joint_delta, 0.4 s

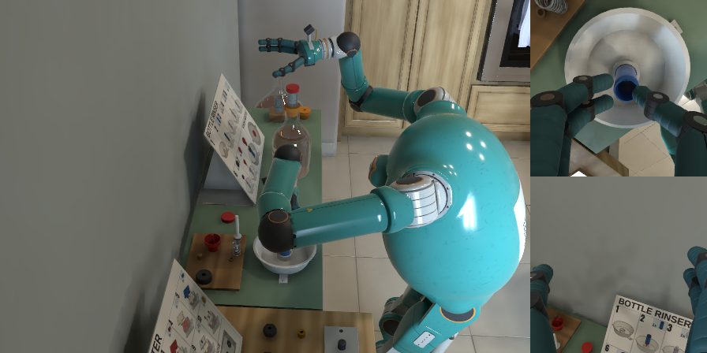R joints 67 49 2 130 52 -75 110, 521 -137 492, 83 55 -7, 55 -82 16, 126, tips 0 -75 146, 12 74 147, -12 74 147. L joints 88 59 -67 123 -96 89 -39, 404 131 117, 8 0 -100, -52 -85 -4, 18, tips 0 22 145, 12 -13 146, -12 -12 146. Torso joints 454. Base. Camera -11 1469 1269, 27 -77 -57, -95 -32 -1

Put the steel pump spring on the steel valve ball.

L433557498555252425680518t500505501i500487501m500486501 B500500500
